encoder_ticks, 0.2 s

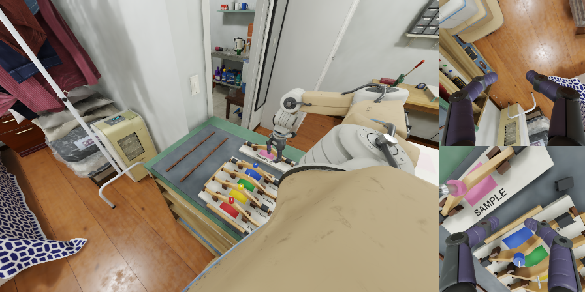R joints 102 100 -116 102 -74 -11 -55, 206 -609 116, 3 -11 -99, -83 55 -9, 37, tips 0 -27 146, 0 26 147. L joints 111 34 -109 108 -77 14 50, 374 249 228, -1 0 -100, 39 92 0, 41, tips 0 29 146, 0 -29 146. Torso joints 635. Base. Head -48 43. Camera 70 -64 650, 49 -55 -68, -75 -67 0
3214,3183,723,3208,1201,1920,1425,37,0,-27,146,0,26,147,3306,2430,803,3282,1168,2203,2619,41,0,29,146,0,-29,146,635,0,0,2048,1499,2536

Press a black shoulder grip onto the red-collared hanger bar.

3152,3270,765,3180,1225,1948,1548,37,0,-27,146,0,26,147,3305,2430,802,3281,1168,2202,2619,41,0,29,146,0,-29,146,635,0,0,2048,1500,2536
